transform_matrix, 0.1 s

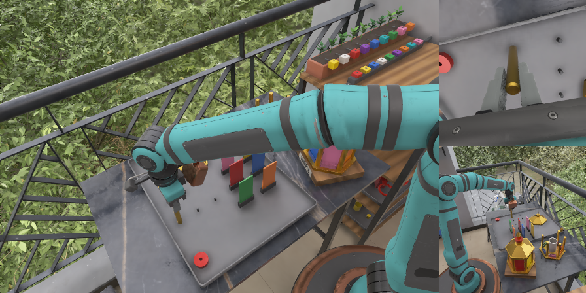R 475 466 823, 0 0 -100, 99 17 0, 15. Camera 5 480 1479, 67 -24 -71, -40 -91 -8
matrix: -0.169 0.986 -0.002 0.475 0.986 0.169 0.003 0.466 0.003 -0.001 -1.000 0.823; gripper: 0.015

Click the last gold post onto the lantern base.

matrix: -0.169 0.986 0.000 0.475 0.986 0.169 0.004 0.466 0.004 0.000 -1.000 0.828; gripper: 0.000
